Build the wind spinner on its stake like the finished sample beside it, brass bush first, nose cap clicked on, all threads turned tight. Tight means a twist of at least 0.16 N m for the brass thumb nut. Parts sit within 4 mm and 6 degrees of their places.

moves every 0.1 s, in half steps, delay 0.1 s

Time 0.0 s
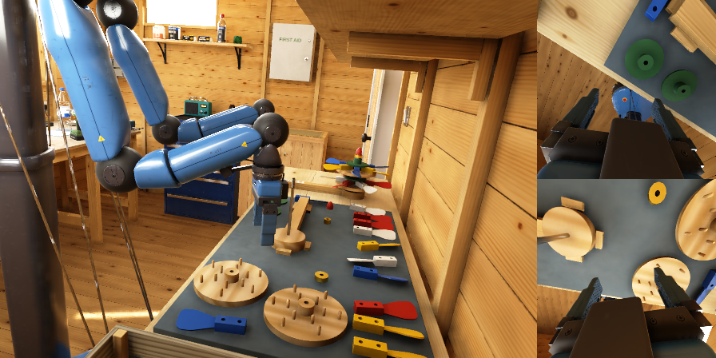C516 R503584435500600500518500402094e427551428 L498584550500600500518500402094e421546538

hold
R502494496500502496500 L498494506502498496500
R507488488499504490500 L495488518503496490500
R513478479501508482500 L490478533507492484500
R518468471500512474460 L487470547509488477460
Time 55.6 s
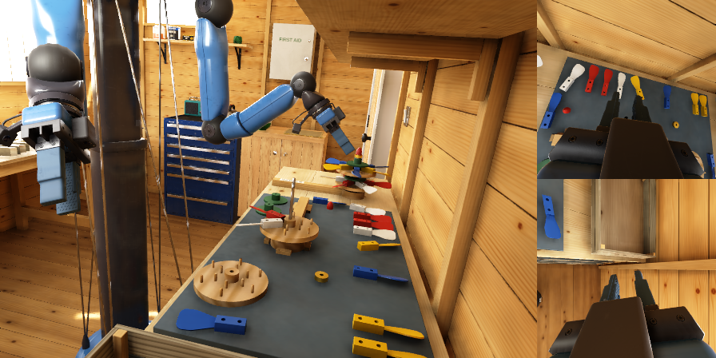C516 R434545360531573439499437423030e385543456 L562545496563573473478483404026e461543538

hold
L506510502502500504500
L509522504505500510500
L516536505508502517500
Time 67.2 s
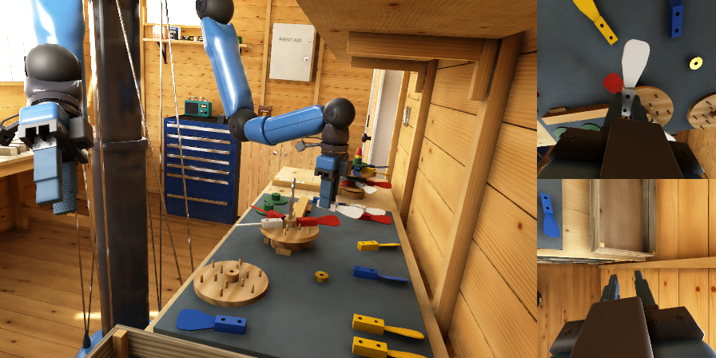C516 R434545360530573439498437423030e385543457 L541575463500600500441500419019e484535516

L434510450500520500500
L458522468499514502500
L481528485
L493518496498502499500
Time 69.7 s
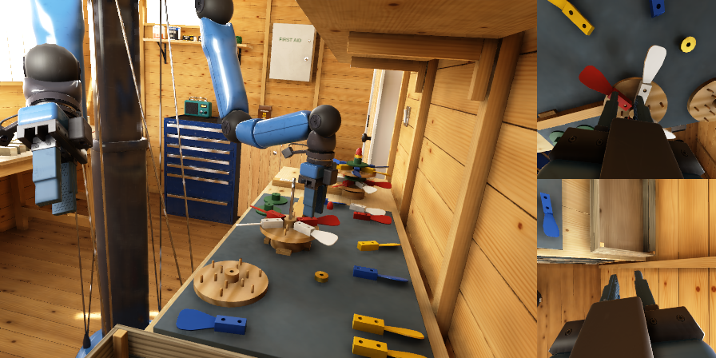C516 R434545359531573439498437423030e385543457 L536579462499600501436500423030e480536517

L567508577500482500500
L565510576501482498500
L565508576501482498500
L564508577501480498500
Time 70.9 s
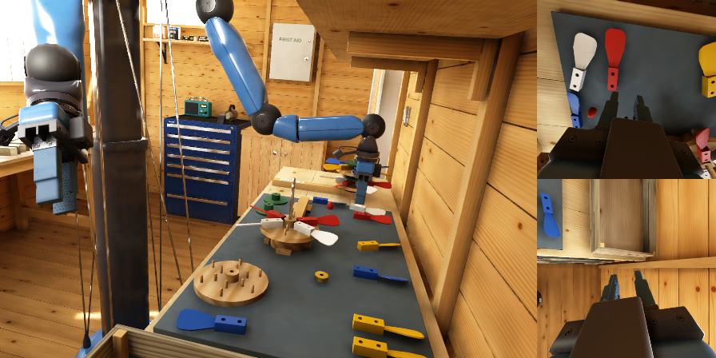C516 R434545360531573439498437423030e385543457 L579587512499600500473500404030e501530530

L515526517
L506514506
hold
L498500499
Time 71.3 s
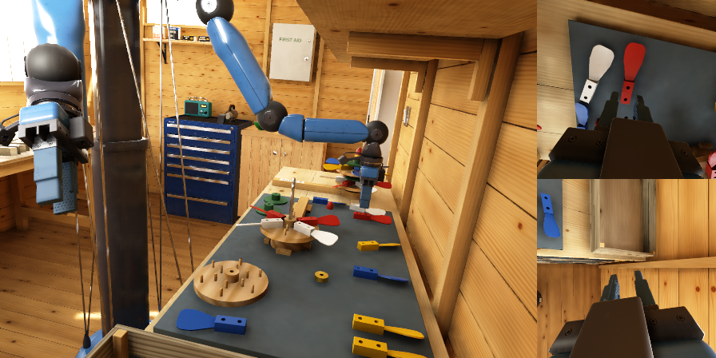C516 R434545360531573439498437423030e385543457 L584592518500600500477500403030e505528532

hold
hold
hold
L498514499
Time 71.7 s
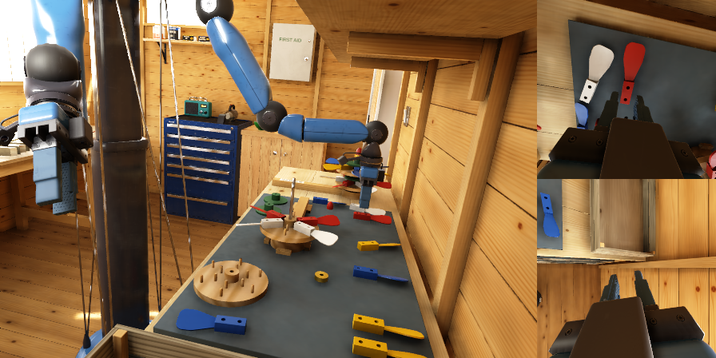C516 R434545360531573439498437423030e385543457 L583592518500600500477500403030e505528532

L496528500
L497536501
L498538499500500500470
L500530500
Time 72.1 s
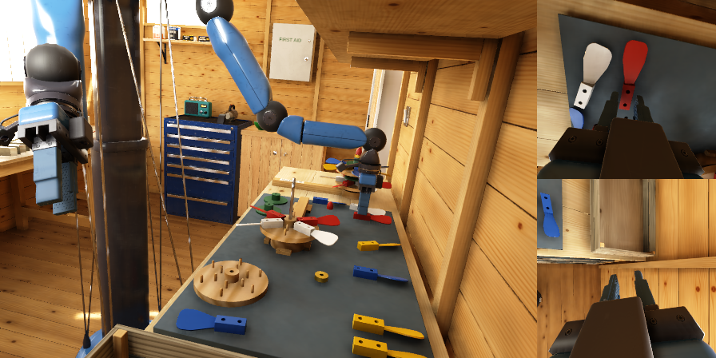C516 R434545360531573439498437423030e385543457 L583599518500600500477500403030e505528532

L500520500
L500510500
hold
hold
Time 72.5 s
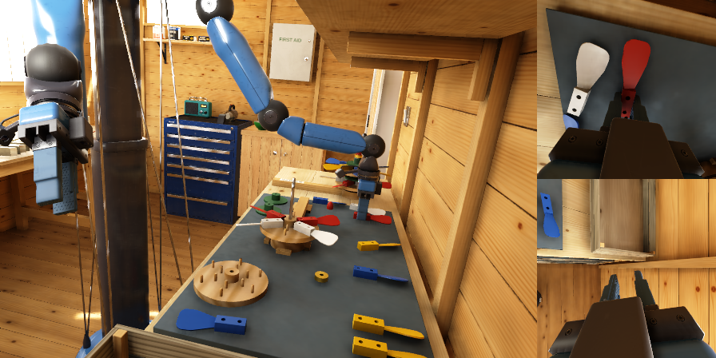C516 R434545360531573439498437423030e385543457 L583603518500600500477500403019e506528532

hold
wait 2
L500482500
L498464499
L489450488501508503500
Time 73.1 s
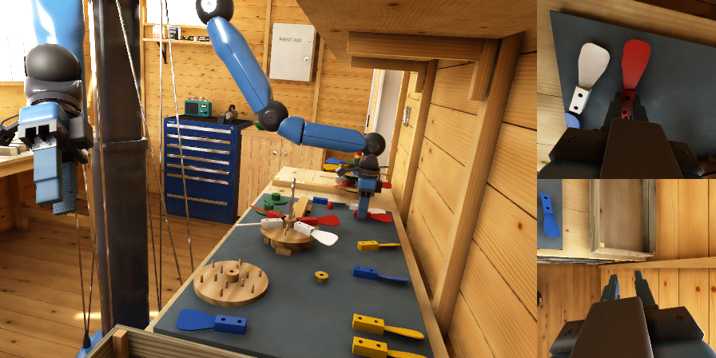C516 R434545360530573439498437423030e385543457 L583600517500600500477500403019e505528532

L475448472501518503500
L463458457501526503500
L454470449501532503500
L450476444500536504500
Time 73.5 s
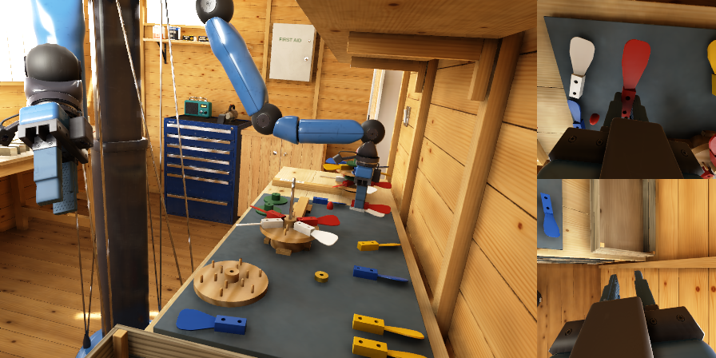C516 R434545360530573439498437423030e385543457 L577590510499600500462500407019e501530530

L449478443498536503500
L450478441498536503500
L450480441500536504500
L451478442500536504500
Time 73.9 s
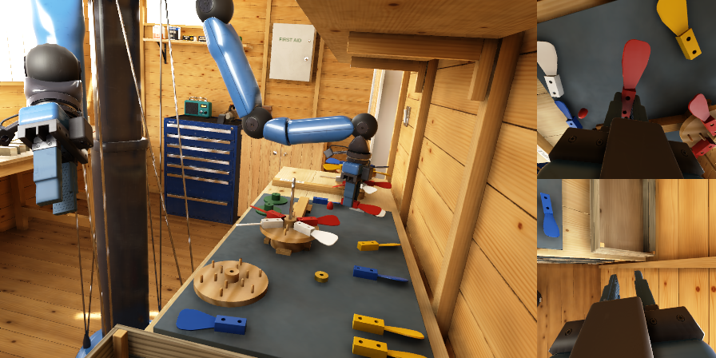C516 R434545360530573439498437423030e385543457 L566585498497600500438498421019e494534527

L450478444498534503500
L450480441498534503500
L450482441499536502500
L449482443499536502500
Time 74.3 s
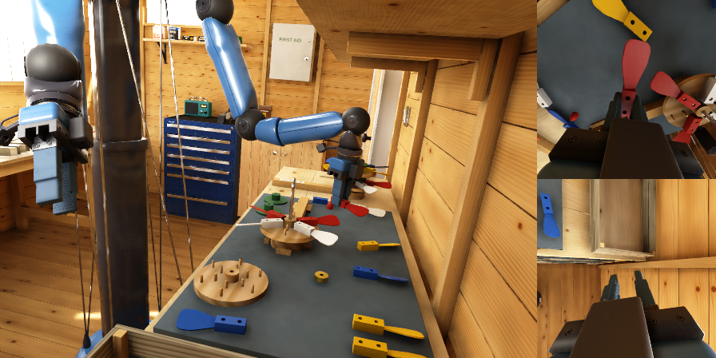C516 R434545360530573439498437423030e385543457 L555581485495600501420496441019e489535523

L449482443498536503500
L450484441499536502500
L451486440499536502500
L452488438497536501500
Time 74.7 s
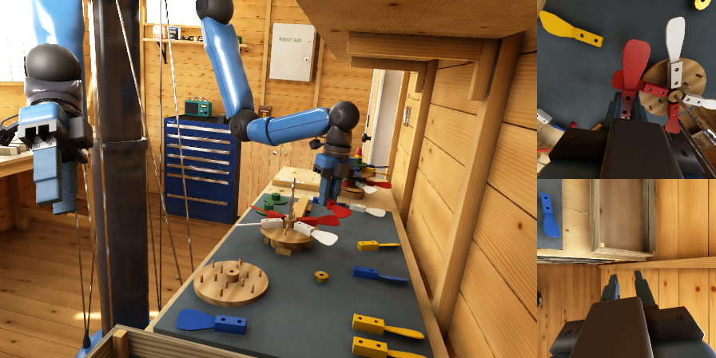C516 R434545360530573439498437423030e385543457 L543577472494600502406495465019e485535519

L453490436496534500500
L456496436497534498500
L456498439497536498500
L453502448495536497500
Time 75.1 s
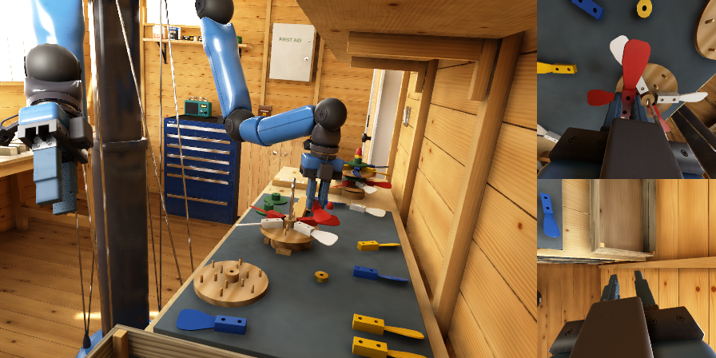C516 R434545360530573439498437423030e385543457 L533576457496600502400496492019e482535514

L447504461496534495500
L445510479498532496500
L447514494499528497500
L462520499499518497500
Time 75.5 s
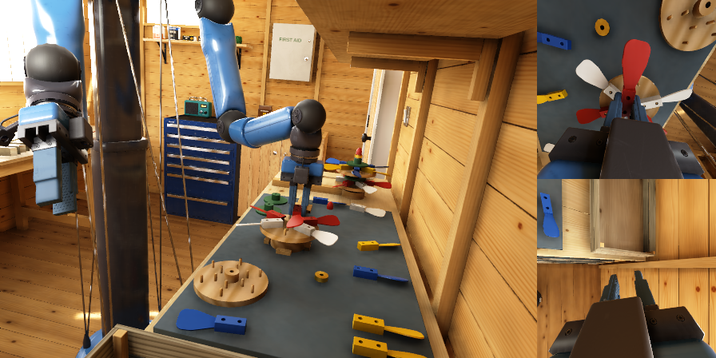C516 R434545359530573439498437423030e385543457 L521577450499600500402499518019e477536513

L479524503498510499500
L492516502
hold
hold
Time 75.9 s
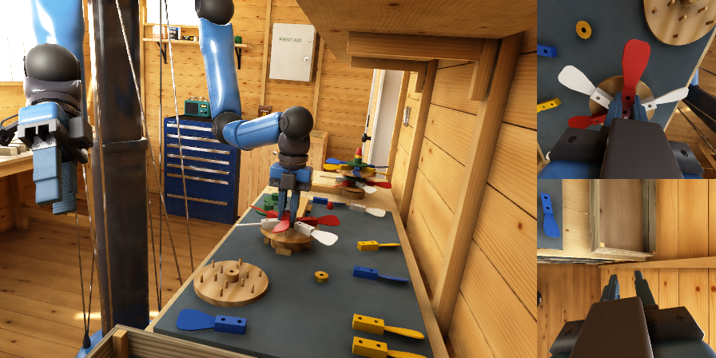C516 R434545360531573439498437423030e385543457 L517581451500600500403500524019e473538516

hold
L500512500503498499500
L502524501
L502528501503498499500
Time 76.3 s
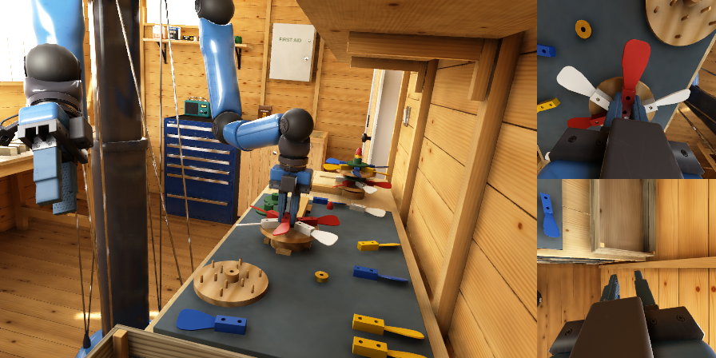C516 R434545360531573439498437423030e385543457 L517583450500600501403500524019e473538515

L502524501
L500520500
L500516500500500500511
L499510502
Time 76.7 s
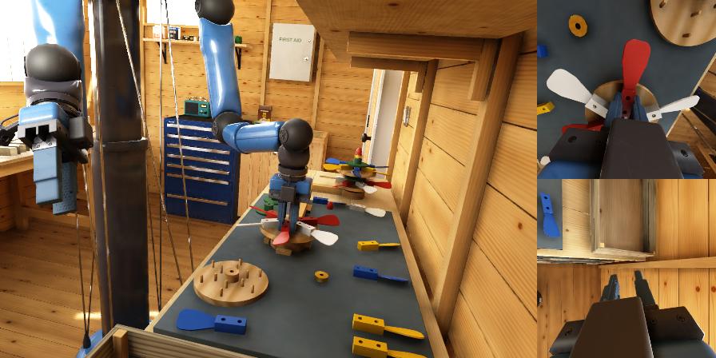C516 R434545359531573439498437423030e385543457 L518588450500600502403500523019e473538515

hold
hold
hold
hold
L500480500
